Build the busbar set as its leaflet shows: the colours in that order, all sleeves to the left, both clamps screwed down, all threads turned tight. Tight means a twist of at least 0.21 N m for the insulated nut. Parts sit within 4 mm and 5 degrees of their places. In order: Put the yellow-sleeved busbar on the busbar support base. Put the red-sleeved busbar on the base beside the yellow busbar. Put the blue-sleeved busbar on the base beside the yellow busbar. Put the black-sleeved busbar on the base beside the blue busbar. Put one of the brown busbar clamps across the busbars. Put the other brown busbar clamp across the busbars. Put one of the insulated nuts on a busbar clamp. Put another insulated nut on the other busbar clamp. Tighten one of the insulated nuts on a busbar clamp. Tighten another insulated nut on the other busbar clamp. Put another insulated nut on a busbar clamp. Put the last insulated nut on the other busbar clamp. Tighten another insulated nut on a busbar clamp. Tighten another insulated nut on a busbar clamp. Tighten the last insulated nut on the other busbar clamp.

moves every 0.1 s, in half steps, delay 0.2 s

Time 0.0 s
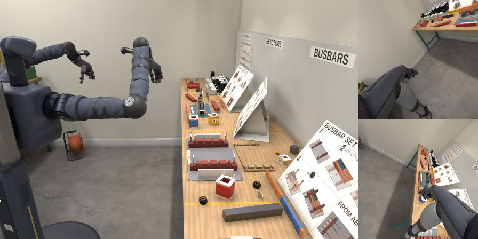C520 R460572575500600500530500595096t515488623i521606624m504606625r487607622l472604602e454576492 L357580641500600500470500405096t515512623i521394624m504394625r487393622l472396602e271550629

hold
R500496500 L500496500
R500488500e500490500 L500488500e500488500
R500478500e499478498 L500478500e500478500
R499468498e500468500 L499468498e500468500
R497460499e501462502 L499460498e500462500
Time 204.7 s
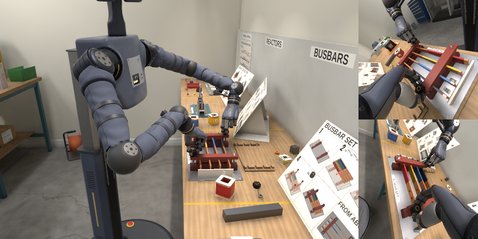C520 R512628497499600499583501556020t514529624i523565625m505563625r490542556l478542551e458589412 L556628553500600500557500582022t515471624i523433625m506435625r490457556l478458551e516563622

R498498504499608498500 L498500501500604500500e549488423
R498498504499584498500 L498500501500604500500
R498498504500540500500 L498498501502604499500
L498498501503580501500t500486496i499507498m501507497
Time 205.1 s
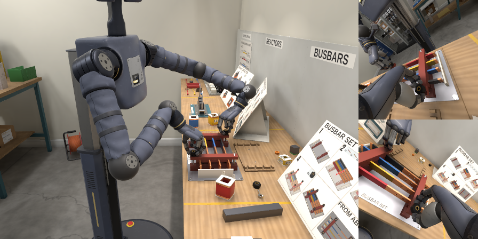C520 R512628497500600500600500491020t514529624i523565625m505563625r490542556l478542551e455601426 L556628553500600499596500526022t515471624i523434625m505435625r490457556l478458551e525562609

R499498503497502499500 L498498501503536501500t499489497i500505499m501505498
L498498504500508500500
R499498506500500500500t504510497i499494498m501498499
Rt504512497i499493498m501497499 Lt500487497
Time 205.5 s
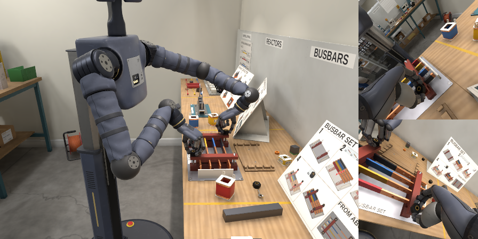C520 R512628497500600499598500480020t514529624i523565625m505563625r490542556l478542551e455605433 L556628553500600500598500480022t514472624i524434625m507435625r490457556l478458551e529561599

Rt505514496m500496499 Lt501485496i499505498m499506498
R499498503500498500500t502507498i499496499m500498499 L498500501500498500500t501492498i499503499m500503499
R501498504500496500500t499500500i499500500m499500500 L498500501500496500500t500501500i500500501m501500500
R501498504500494500500t500498500i500501500m500501500 L498500501499494498500t500502500i500498500m500498500
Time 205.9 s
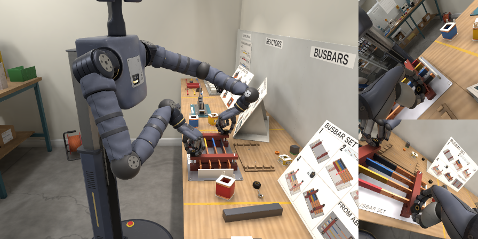C520 R512628497499600500598501481020t514529624i523565625m506563625r490542556l478542551e455605433 L556628553500600500598500481022t514472624i524435625m506435625r490457556l478458551e529561599

R499500503500494500500t500497500i500503500m500503500 L500500500499494498500t500502500i500497500m500497500e501494504
R499500503500486500500t501497500i500504500m500504500 L500500500500486500500t500503500i500496500m500496500
R498500501500468500500t501495500i500506500m500507500r500499502l500499501 L500500500500468500500t501505500i500495500m500495500r500501502l500501501
R500500500500444500500i500504500m501507500r501497503l501498504 L499500503500444500500t501504500r501503503l501502505
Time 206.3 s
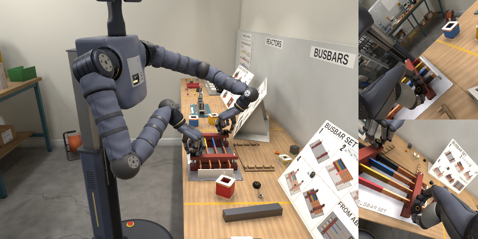C520 R512628498499600500599501487027t514526624i523568625m505567625r490542556l478542551e455604431 L556628553500600500599500488029t514475625i524431626m507432625r490457556l478458551e529560600

R500500500500420500500r500499506l500499503e509444417 L498498501500420500500r500501505l500501503
R499498498501404502500m501501500r500499504l501498505 L500498500500406500500r500501503l501501505
R499500498501400502500t501499500i501500500l500500503 L500500500500402500500r500500502l501501504e462500572
R500500500503400501500r500500502l500500502 L500500500499402498500r500500502
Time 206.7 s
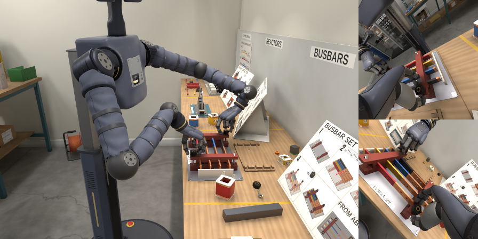C520 R511628498499600499590501543036t514522624i523572625m506573625r490540561l478540555e457593415 L556628553500600500591500542036t514479624i524428625m507428625r490459560l478460555e524562610

R499498498503402501500r500500502l500500502 L500500500497402499500r500500502l500500502
R501498497503404501500r500500502 L498500501497400499500r500500502e447486575
R503500498501408502500r500500502 L499500503500400500500r500500502l500500501
R502498499501410502500r500500502l501500501 L500498500499406498500r500500502
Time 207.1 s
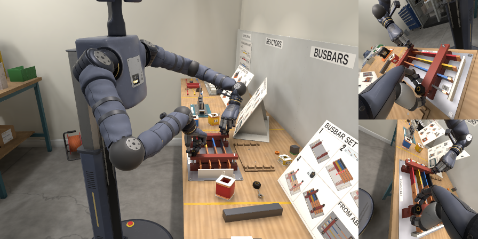C520 R511628498500600499546501589036t515521624i524572625m506573625r490540564l478540558e462581407 L556628553500600500546500589036t514479624i524428625m507428625r490459563l479460559e516562623

R502498499501410502500 L499500498499416498500r500500502
R500500500501408502500l501499501 L499500498500424500500
R500500500501404502500 L498500501500432500500r500500501
R500500500500400500500 L498500501499436498500
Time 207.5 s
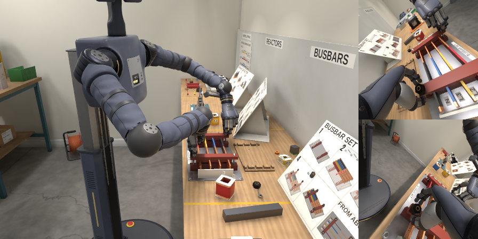C520 R512628498500600499470501595036t515521624i524572625m506573625r490540566l479539559e478572412 L556628553500600501473499596036t514479625i524428625m507428625r490459565l478461559e505556636

R501500502500398500500 L499500498497436499500
R501500502500398500500 L499500498498434501500
R500500500500400500500 L500500500500426500500e487540492
R500500500498414501500 L502498499502416499500
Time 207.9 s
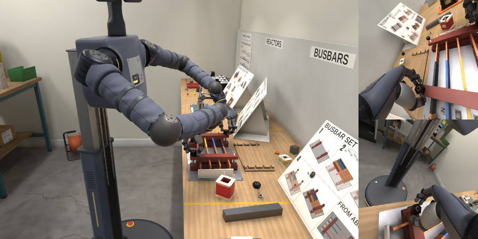C520 R512628498500600500412500548036t515521624i524572625m506573625r490540566l479539560e491570426 L555628553499600500431500572036t514479625i524428625m507428625r490459566l478461559e502558638

R499500498498450501500 L503498501502406499500
R499500498500482500500 L503498501499416498500
L501500497500450500500
L501500497503480501500
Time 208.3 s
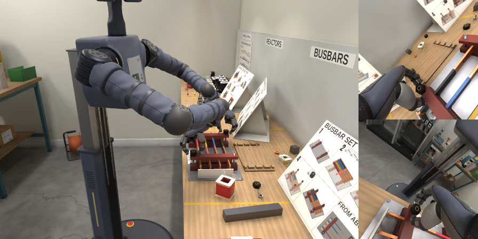C520 R512628498499600500400499508036t515521624i524572625m506573625r490540566l479539560e496568435 L556628553500600499403500523036t514479625i524428625m507428625r490459566l478461559e501567635

hold
hold
L498502501
hold
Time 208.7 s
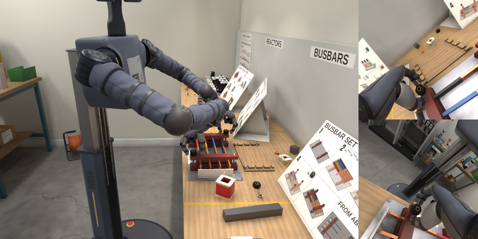C520 R512628498499600500400499508036t515521624i524572625m506573625r490540566l479539560e496568435 L556628553500600500400500507036t515479625i524428625m507428625r490459566l478461559e502571631

hold
hold
hold
hold
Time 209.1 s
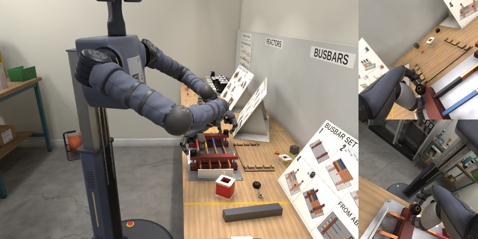C520 R512628498499600500400499508036t515521624i524572625m506573625r490540566l479539560e496568435 L556628553500600500400500507036t515479625i524428625m507428625r490459566l478461559e502571631

R499500498500486500500t500504500i500495500m500495500 L500500500500512500500t500494500i500505500m500505500
R499500498500474500500 L501500497500520500500
R500500500500480500500t500504500i500495500m500495500 L500500500500514500500t500495500i500505500m500506500
Rt500503500i500495500m500495500 Lt500495500i500505500m500506500
Rt500503500i500495500m500495500 Lt500495500i500505500m500506500
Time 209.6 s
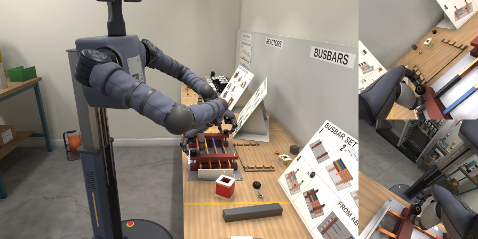C520 R511628497499600500400499496028t515525624i524568625m506568625r490540566l479539560e498567437 L556628553500600500401500516027t515474625i524432625m507432626r490459566l478461559e502570632

Rt500503500i500497500m500495500 Lt501496499i499502499m500502499
Ri499498499m500499499 Lt501490497i499504498m499504497r500500498l500500498
R500500500499504498500t501510498i499496499m500496498r500501498l500500498 L497500499500504500500t502484495i499507498m499508496r500500497
R500500500499522498500t501516496i498493498m499493497r500500497 L499498498500522500500t502484495i499509498l501500497
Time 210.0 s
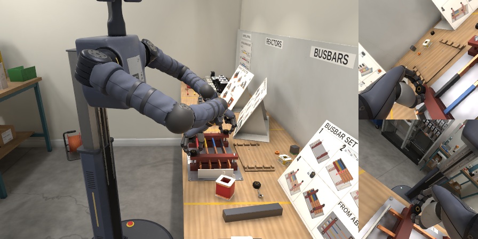C520 R511628498499600500400499495024t515526624i524565626m506565626r490540566l479539560e498567437 L556628553500600500402500517024t515473625i524434626m507434626r490459566l478461559e502570632

R500500500500546500500t501516495i499492497r500500497l501500497 L499498498500544500500t501484496i499510498m500509497r500500497
R499500498500572500500t502517495i499490497m499490496r500500497e472510451 L499500498498566501500t501484495r500500497l501499498
R499500498500592500500m500490497r500500497l501501497 L497500499498578501500l501499498
R499500498500602500500r500500497 L497500499500578500500r500500497l500500498
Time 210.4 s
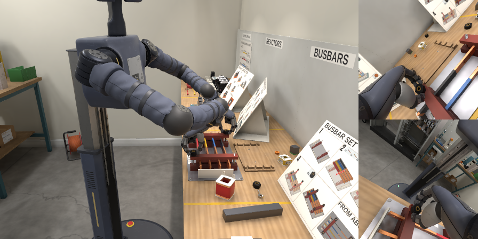C520 R512628498500600499402500520022t515528624i524564625m506565625r490540563l479539557e494569431 L556628553500600500408500540022t515471624i524434626m506435625r490459562l479460556e500564636

R499500498502606499500r500500497l500500498e437514424 L497500499500572500500l500500498
R499500498501606497500r500501497l500500498 L498500501500566500500
R499500498499606498500 L500500500500562500500t500490497i498506498m500506498r500499498l500499498
R501500497500604500500 L500500500500564500500
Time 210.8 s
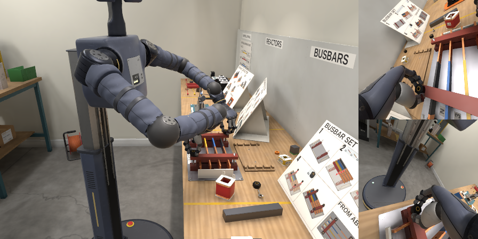C520 R512628498499600499444500583022t515528624i524564625m506565626r490540559l479540554e481572415 L556628553500600500444500583021t515471624i524434626m506435625r490460559l479460553e502558638

R499500498502600499500r499501498l500501498 L500500500500570500500t500489497i498507498m500507498l500499498
R498500497499596498500e431538477 L500498500500580500500t500487496i499508497m500507497r499499499
R498500497499594498500 L500498500500590500500t499485496i499509497m500508497
R498500497499596498500r500502499l500501499 L499498498500594500500t499484496r499499499e548514443
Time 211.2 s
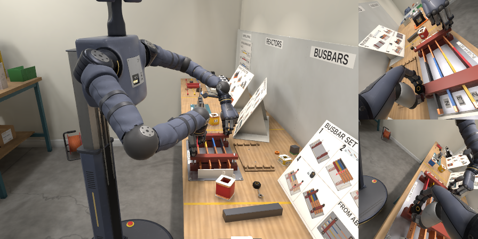C520 R512628498499600500517501598022t514528624i524564625m506565626r490541557l479540552e467577406 L556628553500600500492500600022t516471624i524434625m506435625r491459557l478459551e508559633

R496500498499600498500 L499498498500594500500r500499499
R496500498499604498500 L499498498500596500500
R496500498499606498500 L497498499500598500500
R497500499497608499500 L497498499503598501500e548498424
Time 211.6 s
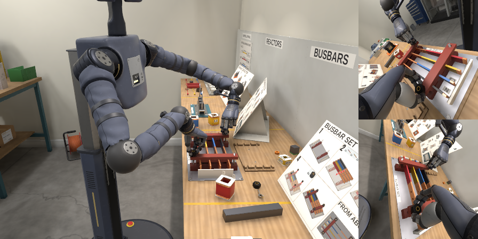C520 R512628498499600500579501561022t514528624i525564625m506565626r490543556l478542551e456590412 L556628553500600499558500581021t516471624i524435625m506435625r490458556l478458551e518562620

R497500499497608499500 L499498498503598501500
R496498498497576499500 L499498498502598499500
R494498499498532501500 L499498498502598499500e529488439
L499498498503570501500t498484495m500508497
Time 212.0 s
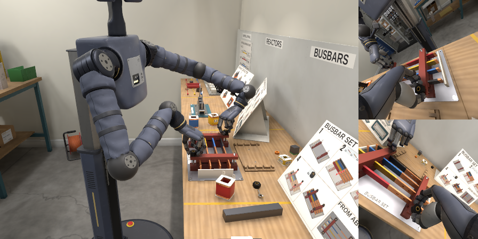C520 R512628498500600501599500488022t515528624i525564625m506565626r490543556l478542551e454605432 L556628553500600499598500521021t516471624i524435625m506435625r490457556l478458551e527562605

Rt503516495m499490495 L499498498503528501500t498485495i499507498
L497498499502506499500
hold
Rt502514496m500491496 Lt498491497i499504499m500505498
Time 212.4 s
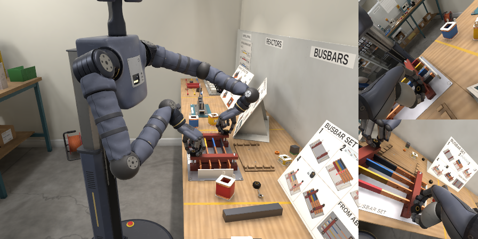C520 R512628497500600501598501480022t516528624i525564625m506565626r490543556l478542551e454605433 L556628553499600499598501481021t516471624i524435625m507435625r490457556l478458551e529561599

Rt501506499i499496499m500496499 L497498499500498500500t499496499i500502500m500502499
R496498501498494501500t500499500i500501500m500501500 L497498499500496500500t501500500i500499500m500499500
Rt500498500i500502500m500502500 L497498499500494500500t500501500i500498500m500498500
R497500499500494500500t500497500i500502500m500503500 L499498498500494500500t500502500i500497500m500497500
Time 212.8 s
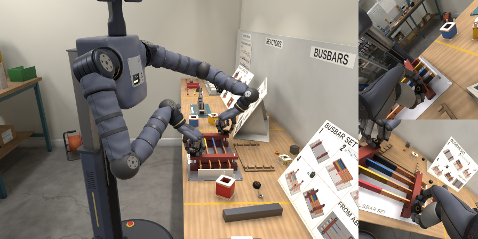C520 R512628498499600500598501481023t516528624i525565626m506565625r490543556l478542551e454605432 L556628553500600500598500482022t515472624i524435625m507435625r490457556l478458551e529561599

R497500499500482500500t500496500i500503500m500503500 L499500498500482500500t500503500i500496500m500496500
R497500499500464500500t500496500i500506500m500505500r500499502l500499501 L499500498500464500500t500505500i500494500m500495500r500502502l500501502
R500500500500438500500t499497500i499505500r500498506l501498505 L498500501502440499500i500496500r500502506l500502505
R500500500500414500500i499502500r500499504l500499504e511440416 L499500503502416499500r500500505l500501504
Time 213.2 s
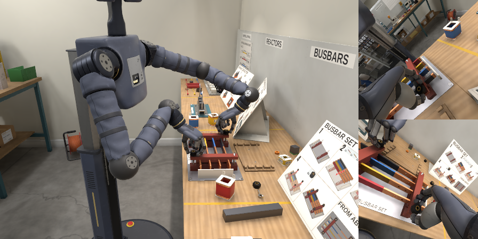C520 R511628498499600500600501492030t516524624i525569626m506569626r490543556l478542551e453603428 L556628552500600500600500493029t515475624i524431625m507431625r490457556l478459551e528561601

R500500500500404500500r500497504l501499506 L499500503499404498500i499500500r500500503e464502572
R500498500501400502500r500498504 L501498502497402499500r500500502l500500502
R500498500501400502500l501499504 L500498500498402501500r500500502
R502498499503402501500r500500502l500500502 L500500500500400500500r500500502e448492576
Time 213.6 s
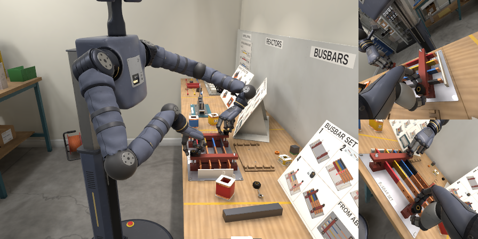C520 R511628498499600499584501554036t515522624i524572626m506573626r490540562l479539557e458588411 L556628553500600500584499554036t515478624i524428625m507428625r490459561l478460555e521562615

R502498499503404501500r500500502 L498500501499400498500r500500502l501500502
R502498499503408501500 L498500501499400498500r500500502
R502500499501408502500r500501501 L498500501499408498500r500500502
R502500499501406502500r500501501 L500500500499416498500l500500501
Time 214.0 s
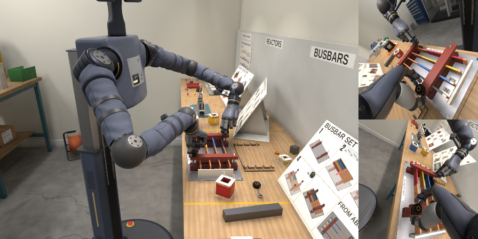C520 R511628497500600499526501597036t515522624i524572626m506573626r490539565l478539560e468575406 L556628553500600501524499597036t515479624i523428625m507428625r490459564l478460558e510560631

R500500500501404502500 L500500500500424500500r500501501e476478528
R500500500501402502500 L497500499498432501500l500501501
R501498502500400500500 L499500498497436499500
R501498502500398500500 L497502499500438500500
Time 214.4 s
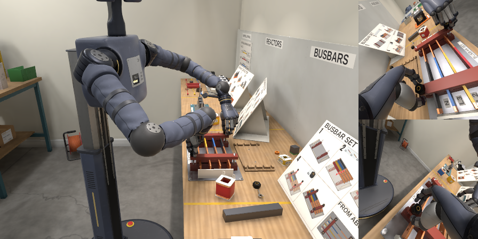C520 R511628497500600499456500590036t515522624i524572626m506573626r490540566l478539560e482572416 L556628553500600501463499593036t515479624i523428625m507428625r490460566l478460559e504556637

R500500500500398500500 L500498500500432500500e486530500
R500500500500400500500 L502498499500422500500
R500500500498424501500 L503500501502412499500
R500500500498462501500 L503498501502406499500
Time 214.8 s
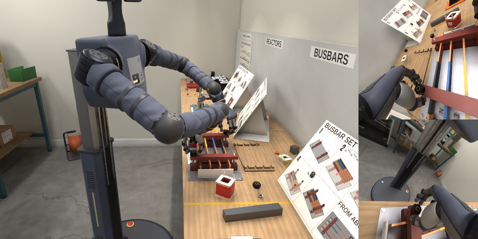C520 R511628497500600500406500534036t515522624i524572626m506573626r490540566l478539560e494569431 L555628553499600500423499564036t515479624i523428625m507428625r490460566l478461560e501562638

R499500498499488498500 L502498499499424498500
L501498497501460497500
R500500500500500500500 L499502498503486501500
hold
